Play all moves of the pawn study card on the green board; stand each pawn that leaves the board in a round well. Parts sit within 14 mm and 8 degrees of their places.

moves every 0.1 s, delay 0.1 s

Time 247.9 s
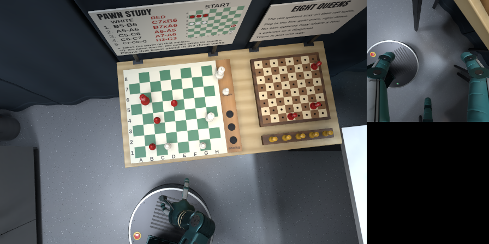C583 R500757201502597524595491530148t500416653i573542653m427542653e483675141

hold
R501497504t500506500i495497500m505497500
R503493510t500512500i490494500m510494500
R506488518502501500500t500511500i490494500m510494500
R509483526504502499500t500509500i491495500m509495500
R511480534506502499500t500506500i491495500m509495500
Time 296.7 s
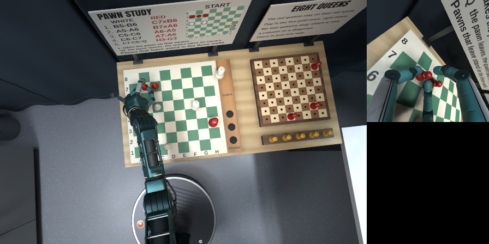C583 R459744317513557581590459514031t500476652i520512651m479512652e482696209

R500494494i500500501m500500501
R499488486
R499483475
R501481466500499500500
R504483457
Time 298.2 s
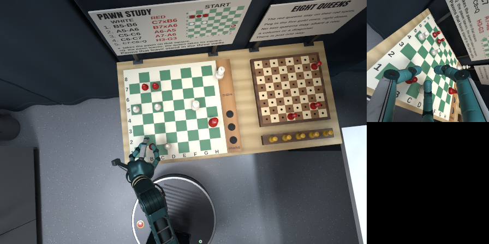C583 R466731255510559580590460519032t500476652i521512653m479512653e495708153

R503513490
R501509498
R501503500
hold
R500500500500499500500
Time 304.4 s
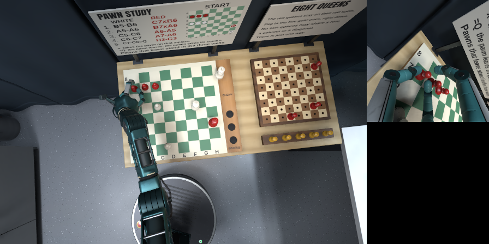C583 R448743315507559580589460522032t500476652i521512652m479512653e478695210

R506482475
R512482468
R519484462
R523487459500500500500
R525490459
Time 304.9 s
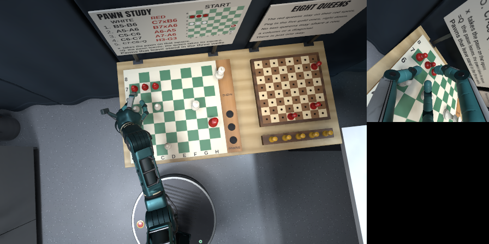C583 R454734298507559580589460522032t500476652i521512652m479512653e483703196

R526492459
R527493458501500500500
R527494458
R527496458500500500500
R527497459
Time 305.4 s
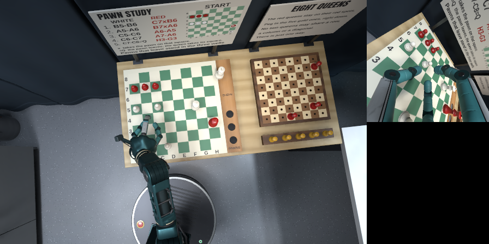C583 R468730275506559581589460522032t500476652i521512652m479512653e490709173

R527498459
R525501462
R523504467
R517508477500500499500
R510512488
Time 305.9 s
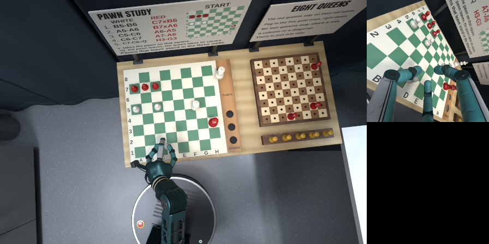C583 R482730255506559580589460523032t500476652i521512652m479512653e491708151

R505511496
R502506499
hold
hold
R500501500
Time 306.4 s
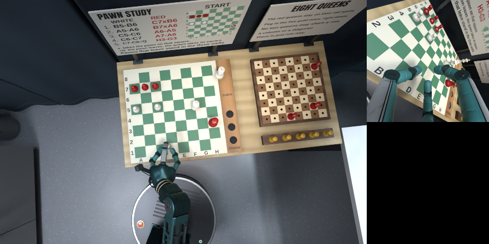C583 R484734253506559580588459523032t500476652i521512652m479512653e490707147

R500508502
R501516504
R501519505
R501518504
R500513503
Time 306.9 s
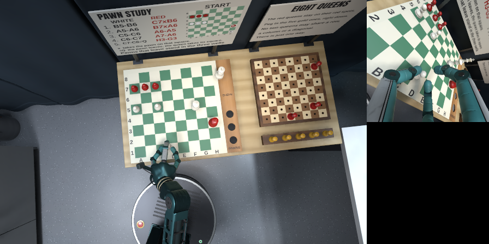C583 R484741255507559580588459523032t500476652i521512652m479512653e490707147

R500509502
R500505501
hold
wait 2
Rt500505500i495497500m505497500
Rt500510500i491495500m509495500
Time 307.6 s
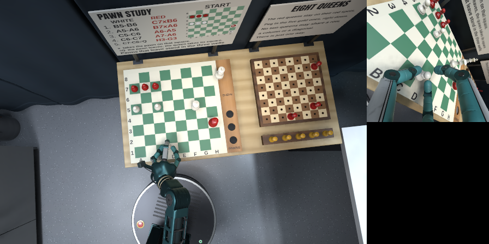C583 R484744255507559580588459523031t500476652i521512652m479512653e490707147

Rt500503499i496497498m505497498
Rt500501500i499499500m502499500
Rt500503500i497498500m503498500
Rt500504499i496498499m504498499
hold
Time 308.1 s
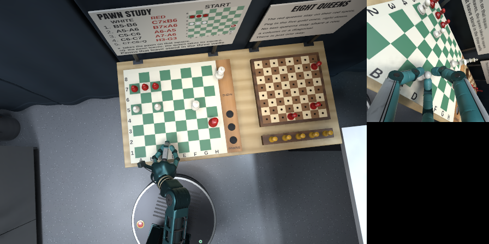C583 R484744255506559580588459523016t500483652i514508652m486508653e490707147

Rt500503499i496498498m504497498
R500498500
R499495501
R497492505i498499499
R494491510500499500500
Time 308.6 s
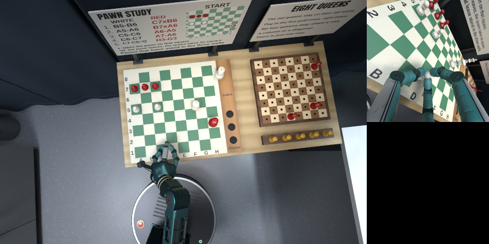C583 R484742256507559580589459523013t500485652i512507651m487507652e490707148

R490491518500498500500
R485493528500497500500
R481495536500496501500
R478497541500495501500
R476499543500495500500
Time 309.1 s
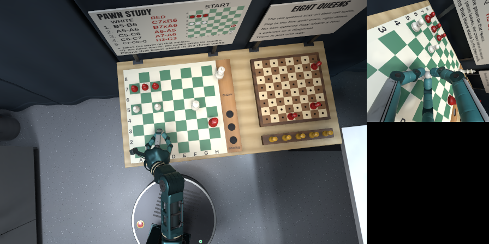C583 R476739270502559581587460527013t500485652i512507651m487507652e491709161

R475500544500495500500
R477502540500495500500
R481504533500496500500
R487506524500497500500
R491507516
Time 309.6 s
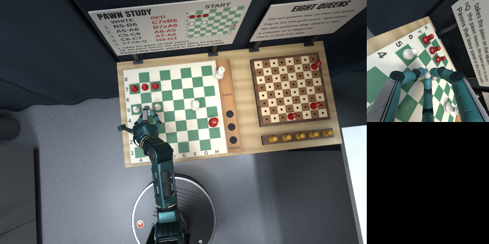C583 R464740291496559581585459534013t500485652i512507651m487507652e489707184

R495507509500499501500
R498507504
R500506501
hold
hold
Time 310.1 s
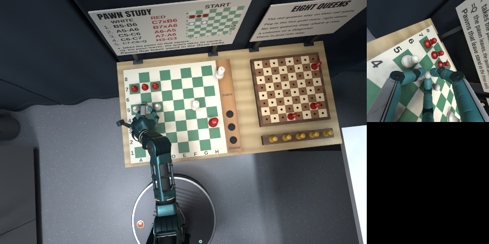C583 R462744295494559581585460535013t500485652i512507651m487507652e488705189

hold
R500500500
Ri499499500m502498499
R500501500t500501500i500499500m501499500
Rt500499500i501500500m499500500
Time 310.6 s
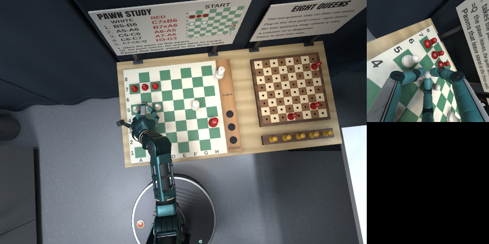C583 R462744295494559581585460535013t500485652i513507652m487507652e488705189

R500501500t500498500m499501500
Rt500498500i502501500m498501500
R500500502t500497500i502501500m497502500
R500500504i502501500
hold
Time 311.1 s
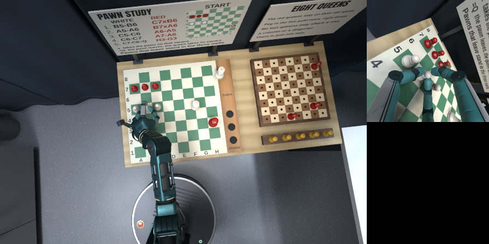C583 R462744295494559580585460535019t500482652i515508652m485509652e488705189

Rt500499500i502501500m499501500
hold
R500499500t500499500
Rt500502500i499499500m502499500
Rt500505500i497498500m504498500
hold
Rt500504500i497498500m504498500
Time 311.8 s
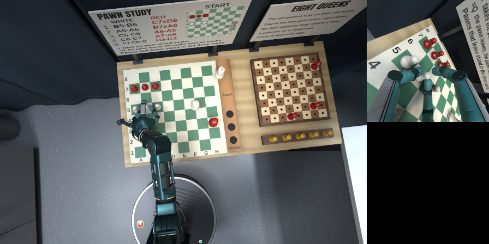C583 R462744296494559580585460535019t500482652i516509652m484509652e488705190

Rt500502499i499499499m503498498
Rt500502498i498499498m504498497
Rt500504498i497498498m505497497
R500497500m504498499
R500494501500501500500i498499500
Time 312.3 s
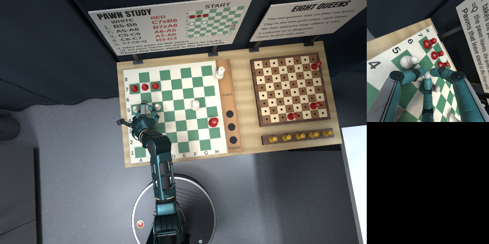C583 R462744296494559581585460535013t500484652i513507651m487508651e488705190

R499491505500505500500
R497490509500510500500
R496493512500514500500
R496497513500516500500
R496500513500517500500
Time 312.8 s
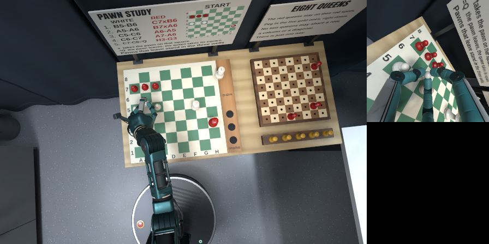C583 R461740299505559581589460523013t500485652i512507651m487508652e486704192

R496501513500516500500
R497505511500514500500
R497508508500511500500
R498508505
R500507501500501500500
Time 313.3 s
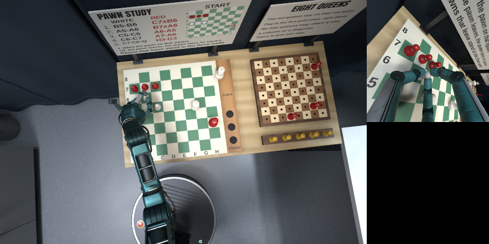C583 R460742306527559576592460498013t500485652i512507651m487508652e481701199

R501504500
hold
hold
Rt500501499m502499499
R500501500t500501500i499500500m501500500
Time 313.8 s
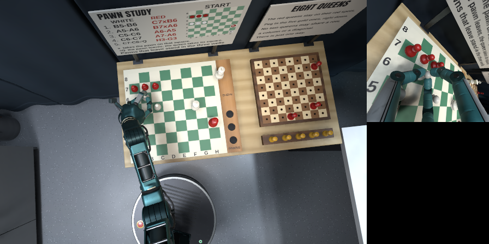C583 R460744306528559576592460497013t500485652i512507651m487508652e480701199

Rt500499500i501501500m499501500
Rt500498500i502501500m498501500
R501500501t500497500i502501500m498501500
R501500502t500497500i503501500m497502500
hold
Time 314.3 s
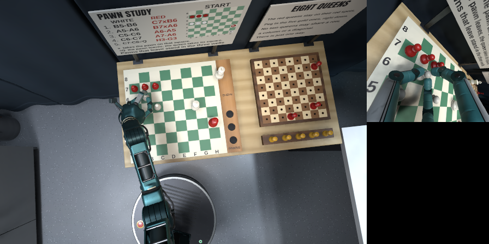C583 R460744306528559575592460497018t500482652i514508652m485509652e480701199

R500500501
Rt500499500i502501501
hold
Rt500502500i499499501m502499500
Rt500504500i496498500m504498500
Rt500504500
Rt500501500i499499500m501499500
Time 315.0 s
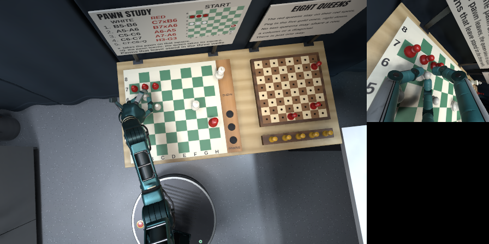C583 R460744307528559575592460497019t500482652i516509653m484509653e480701200

Rt500502499i496498498m504498498
hold
R500499500t500503499i496498498m504497498
R501496500
R502493499
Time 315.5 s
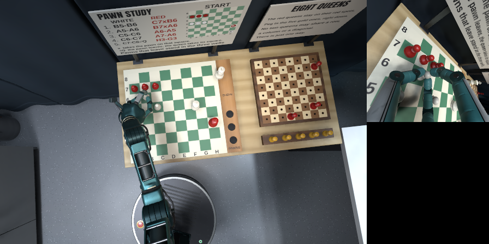C583 R460743307528559575592460497013t500484652i512507651m487508652e480701200

R504488497i498499499
R507482495
R514475492500498500500t500503499
R522471489500497500500
R532469487500497500500
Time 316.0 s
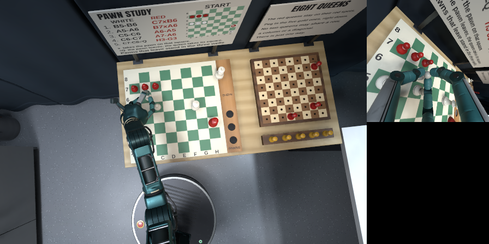C583 R465734304526559576592460499013t500485652i512507651m487508652e482702197

R538469485500496499500
R542471485500495499500
R544475486500495500500
R546479488500494500500
R548482488500494500500
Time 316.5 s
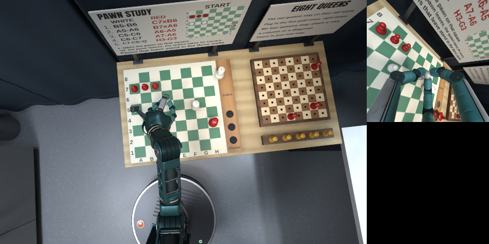C583 R486718296519559578591460508013t500485652i512507651m487508652e491704192

R549486488500494500500
R551489489500494499500
R552494490500494499500
R552499492500494500500
R551505493499494500500
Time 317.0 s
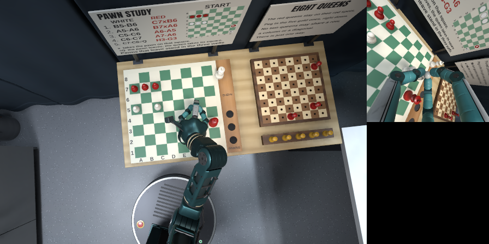C583 R513712290509559580590460519013t500485652i512507651m487508652e501704193

R551510494499495499500
R549518495500495500500
R545525497500495500500
R539532500500495499500
R532538502500496499500
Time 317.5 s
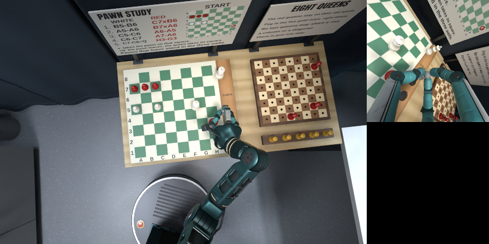C583 R539722287500559581587460529013t500485652i512507651m487508652e514700195

R522537503499497500500
R514532503499498500500i499498500m502498499
R508525502
R504519501500500499500
R502512501
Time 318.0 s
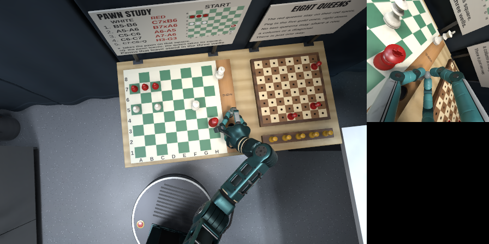C583 R549739289496559581586460533013t500485652i512507652m487508652e522696199

R501508501
R500504501
hold
hold
hold
Rt500503498i498498499m502498499
